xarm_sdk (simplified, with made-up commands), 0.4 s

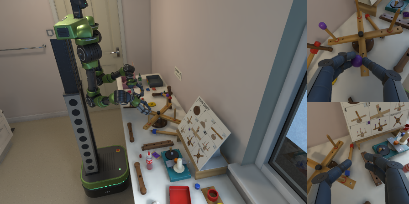R 417 -416 272, 73 -23 -64, -31 -95 -1, 27, tips 0 -22 145, 12 22 147, -12 22 146. L 416 -97 234, 55 -43 -72, -78 -58 -25, 15, tips 0 16 144, 12 -13 146, -12 -19 146. Base. Camera 206 -1499 996, 19 84 -51, 97 -23 -2
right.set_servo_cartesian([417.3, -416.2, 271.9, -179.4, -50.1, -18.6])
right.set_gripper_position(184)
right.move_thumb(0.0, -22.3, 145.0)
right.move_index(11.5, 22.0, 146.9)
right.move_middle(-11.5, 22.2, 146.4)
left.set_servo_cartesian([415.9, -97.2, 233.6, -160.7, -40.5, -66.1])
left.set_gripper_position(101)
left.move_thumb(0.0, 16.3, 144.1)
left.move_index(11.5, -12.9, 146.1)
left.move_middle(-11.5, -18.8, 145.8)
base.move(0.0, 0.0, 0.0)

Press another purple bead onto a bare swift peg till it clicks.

right.set_servo_cartesian([417.9, -416.5, 271.5, -179.4, -50.1, -18.5])
right.set_gripper_position(183)
right.move_thumb(0.0, -22.4, 144.9)
right.move_index(11.5, 22.3, 147.0)
right.move_middle(-11.5, 22.1, 146.6)
left.set_servo_cartesian([427.7, -116.7, 223.7, -160.7, -40.5, -66.2])
left.set_gripper_position(4)
left.move_thumb(0.0, -3.2, 135.8)
left.move_index(11.5, 3.8, 139.0)
left.move_middle(-11.5, -0.8, 138.7)
